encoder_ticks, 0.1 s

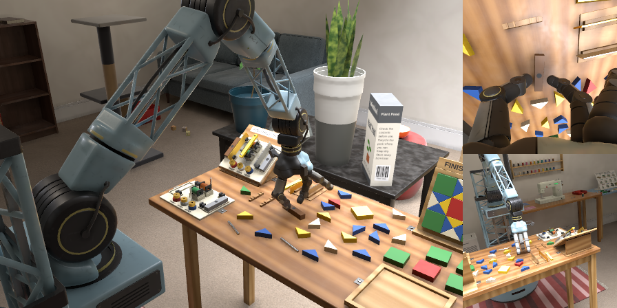R joints 8 41 11 102 -16 32 26, 758 1 48, 10 -2 -99, 97 -23 10, 28, tips 0 -27 176, 30 125 157, 0 24 178, -30 125 157. Torso joints 435. Base. Camera -211 -713 754, 64 65 -41, 71 -71 -2
2136,2518,2173,3213,1871,2410,2348,28,0,-27,176,30,125,157,0,24,178,-30,125,157,435,0,0,2048

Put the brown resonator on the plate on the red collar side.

2126,2532,2163,3212,1864,2398,2356,28,0,-27,175,30,125,157,0,25,178,-30,124,157,435,0,0,2048
